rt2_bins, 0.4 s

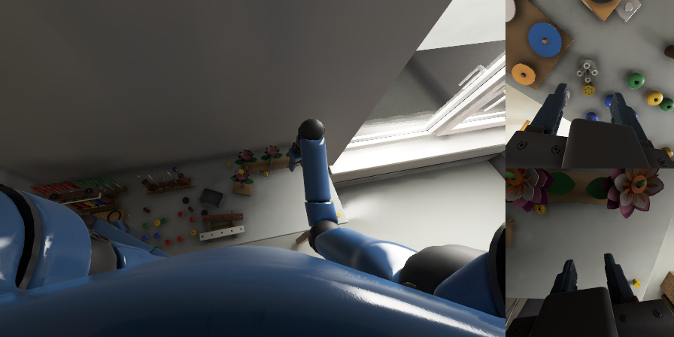R 502 -157 152, 1 1 -100, 46 -89 0, 41. L 197 501 50, 0 0 -100, 69 -72 0, 63. Base. Head 3 62. Camera 94 2 869, 47 2 -88, 5 -100 0

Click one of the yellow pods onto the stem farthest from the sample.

0 84 73 98 128 128 123 145 128 128 128 128 128 128 84 128 128 128 128 128
